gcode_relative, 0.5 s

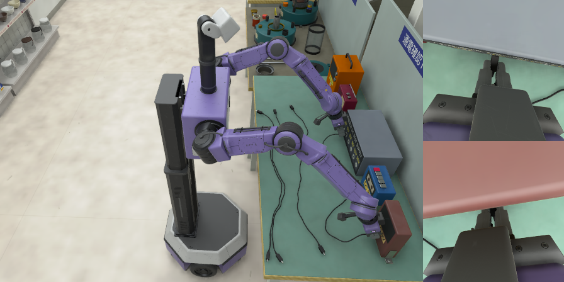R 688 -410 52, 44 2 -90, 3 -100 0, 12. L 667 127 53, 44 2 -90, 3 -100 0, 12. Base. Camera 166 -1090 1204, -7 70 -71, 100 8 -2

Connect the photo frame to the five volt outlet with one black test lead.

T1 G91 G1 X-6.9 Y0.9 Z4.9 A0.1 B0.5 C0.1 S0.5
T2 G91 G1 X-6.9 Y0.3 Z5.8 A0.0 B0.5 C0.4 S0.9
